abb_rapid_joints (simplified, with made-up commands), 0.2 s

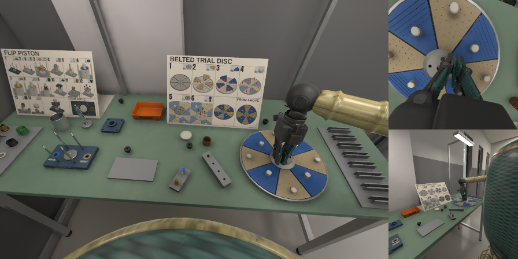R joints 95 50 83 121 -78 -92 -121, 572 -169 57, -22 -4 -97, -20 98 0, 8. Torso joints 598. Base. Head 17 47. Camera 127 22 597, 66 20 -73, 29 -96 0
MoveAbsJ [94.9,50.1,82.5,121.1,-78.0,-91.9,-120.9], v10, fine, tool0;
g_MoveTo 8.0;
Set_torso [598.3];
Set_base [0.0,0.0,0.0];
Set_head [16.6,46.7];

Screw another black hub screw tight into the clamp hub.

MoveAbsJ [93.5,51.9,83.1,121.3,-77.2,-86.6,-96.0], v40, fine, tool0;
g_MoveTo 0.1;
Set_torso [606.1];
